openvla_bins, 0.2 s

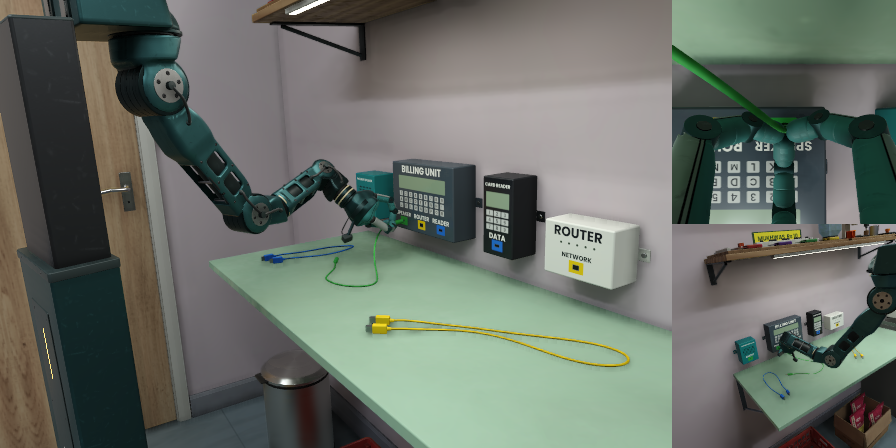R 158 -4 1448, 79 35 51, -22 -61 76, 2, tips 0 -9 138, 10 6 138, -6 3 137. Base. Camera 420, -6 -97 -22

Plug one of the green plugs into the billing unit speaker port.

132 128 130 128 128 128 0 128 129 126 123 125 126 130 127 125 128 128 128
